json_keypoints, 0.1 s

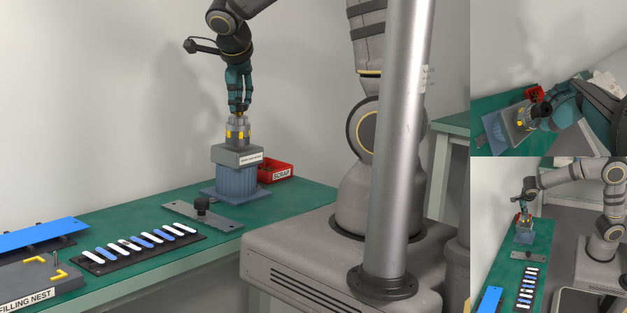R 470 -82 991, -1 0 -100, 45 -89 0, 38, tips 14 14 105, 21 64 105, 4 65 106. Base. Camera -483 821 1264, 70 -66 -28, -68 -73 3
{"arm": {"points": [471.6, -82.2, 1110.6, 456.8, -56.7, 990.8, 483.1, -108.3, 990.5], "thumb": [13.8, 13.8, 104.7], "index": [20.6, 63.5, 105.5], "middle": [4.4, 65.0, 105.9]}, "base": [0.0, 0.0, 0.000]}

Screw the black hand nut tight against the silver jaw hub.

{"arm": {"points": [470.1, -81.2, 1110.4, 443.5, -65.2, 990.7, 494.2, -97.0, 990.1], "thumb": [13.5, 13.0, 104.7], "index": [20.6, 64.1, 105.4], "middle": [4.4, 65.5, 105.9]}}
